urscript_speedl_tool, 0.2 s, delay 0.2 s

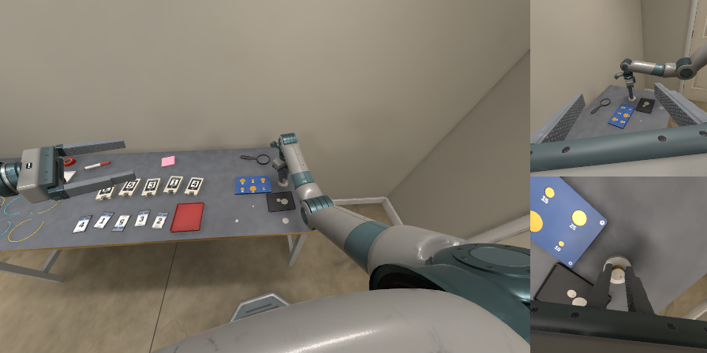R 101 757 610, 0 100 0, 80 0 59, 24. L -369 328 330, 78 26 57, 58 3 -81, 128. Camera 797, 0 77 64, 100 0 0

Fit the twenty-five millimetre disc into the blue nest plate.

speedl(in_tool([0.001, -0.001, 0.000, 0.00, 0.00, 0.00]), a=5) # right
rq_move(219) # right
speedl(in_tool([-0.001, -0.002, 0.000, 0.00, 0.00, 0.00]), a=5) # left
rq_move(0) # left
